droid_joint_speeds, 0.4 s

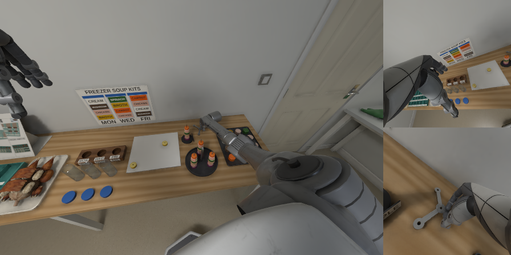R joints 33 31 -15 48 36 -41 13, 744 -489 2, 3 10 -99, 98 -20 0, 0, tips 18 40 122, 20 63 123, 7 47 73, -11 44 66. L joints 112 67 -61 114 -87 97 -107, 472 118 636, 0 0 -100, -100 0 0, 104, tips 9 10 133, 25 -112 135, 6 -113 135, -11 -113 131. Torso joints 921. Base. Head -29 44. Camera 127 -41 763, 62 -35 -70, -49 -87 0

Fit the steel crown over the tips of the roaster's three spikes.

[-0.04, 0.03, 0.03, 0.16, -0.04, -0.11, 0.07, 1.00, 0.003, 0.032, -0.016, 0.005, -0.030, -0.021, 0.000, 0.001, -0.010, 0.000, 0.004, -0.009, 0.00, 0.00, 0.00, 0.01, 0.00, 0.00, 0.00, 0.00, 0.000, 0.000, 0.000, 0.000, 0.000, 0.000, 0.000, 0.000, 0.000, 0.000, 0.000, 0.000, 0.000, 0.000, 0.000, 0.000, 0.00, 0.00]
